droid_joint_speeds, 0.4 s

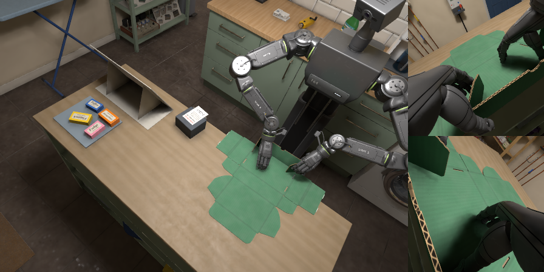R joints 71 35 -114 110 20 -47 75, 439 -47 854, 1 0 -100, 83 55 1, 81, tips 13 -11 103, 17 89 104, 3 89 105, -10 89 102, -24 88 86. L joints 55 55 -104 132 -2 -59 106, 371 96 895, 7 -31 -95, -99 8 -10, 58, tips 13 -7 105, 17 -78 106, 4 -75 105, -10 -77 102, -23 -78 91. Torso joints 805. Base. Camera 1210 35 1918, -51 -30 -81, -63 77 12

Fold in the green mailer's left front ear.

[0.00, 0.00, 0.00, 0.00, 0.00, 0.00, 0.00, 0.00, 0.000, 0.000, 0.000, 0.000, 0.000, 0.000, 0.000, 0.000, 0.000, 0.000, 0.000, 0.000, 0.000, 0.000, 0.000, 0.02, -0.10, -0.03, -0.03, -0.01, -0.11, 0.09, 0.37, 0.000, -0.006, 0.000, 0.001, -0.005, 0.000, 0.000, 0.015, 0.000, 0.000, 0.014, 0.000, 0.000, 0.020, 0.000, -0.001, 0.000, 0.000, 0.000]
